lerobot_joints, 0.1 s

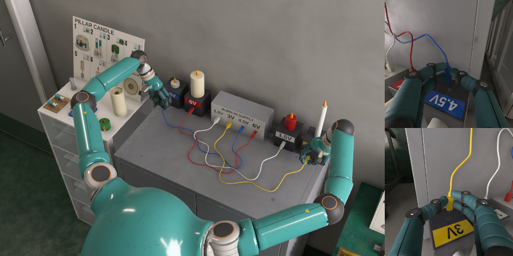R joints 107 75 -65 66 115 -92 -77, 609 -315 49, 1 39 -92, -10 92 39, 5, tips 0 -9 144, 12 12 146, -12 13 147. L joints 118 78 -85 67 126 -85 -81, 607 323 49, 2 -41 -91, 8 91 -40, 6, tips 0 10 144, 12 -13 146, -12 -12 147. Torso joints 373. Base. Camera -561 -539 1424, 59 36 -72, 50 -87 -3
{"right_j1.pos": 107.4, "right_j2.pos": 74.9, "right_j3.pos": -65.2, "right_j4.pos": 65.9, "right_j5.pos": 115.2, "right_j6.pos": -92.0, "right_j7.pos": -76.7, "right_grip.pos": 4, "right_thumb_x.pos": 0.0, "right_thumb_y.pos": -9.4, "right_thumb_z.pos": 143.7, "right_index_x.pos": 11.5, "right_index_y.pos": 11.6, "right_index_z.pos": 145.8, "right_middle_x.pos": -11.5, "right_middle_y.pos": 12.9, "right_middle_z.pos": 146.5, "left_j1.pos": 117.7, "left_j2.pos": 78.2, "left_j3.pos": -84.8, "left_j4.pos": 66.6, "left_j5.pos": 125.9, "left_j6.pos": -85.0, "left_j7.pos": -80.6, "left_grip.pos": 5, "left_thumb_x.pos": 0.0, "left_thumb_y.pos": 10.5, "left_thumb_z.pos": 144.4, "left_index_x.pos": 11.5, "left_index_y.pos": -12.7, "left_index_z.pos": 145.9, "left_middle_x.pos": -11.5, "left_middle_y.pos": -12.0, "left_middle_z.pos": 146.6, "t1.pos": 372.7, "forward.pos": 0.0, "left.pos": 0.0, "turn_left.pos": 0.0}

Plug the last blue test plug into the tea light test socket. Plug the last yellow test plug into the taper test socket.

{"right_j1.pos": 107.6, "right_j2.pos": 74.3, "right_j3.pos": -65.2, "right_j4.pos": 65.0, "right_j5.pos": 114.7, "right_j6.pos": -92.0, "right_j7.pos": -77.4, "right_grip.pos": 0, "right_thumb_x.pos": 0.0, "right_thumb_y.pos": 16.2, "right_thumb_z.pos": 128.1, "right_index_x.pos": 11.5, "right_index_y.pos": -9.3, "right_index_z.pos": 135.8, "right_middle_x.pos": -11.5, "right_middle_y.pos": -11.1, "right_middle_z.pos": 134.6, "left_j1.pos": 117.7, "left_j2.pos": 77.1, "left_j3.pos": -84.8, "left_j4.pos": 65.0, "left_j5.pos": 125.7, "left_j6.pos": -85.5, "left_j7.pos": -81.2, "left_grip.pos": 0, "left_thumb_x.pos": 0.0, "left_thumb_y.pos": -8.6, "left_thumb_z.pos": 134.4, "left_index_x.pos": 11.5, "left_index_y.pos": 1.4, "left_index_z.pos": 139.8, "left_middle_x.pos": -11.5, "left_middle_y.pos": 4.9, "left_middle_z.pos": 138.6, "t1.pos": 372.8, "forward.pos": 0.0, "left.pos": 0.0, "turn_left.pos": 0.0}
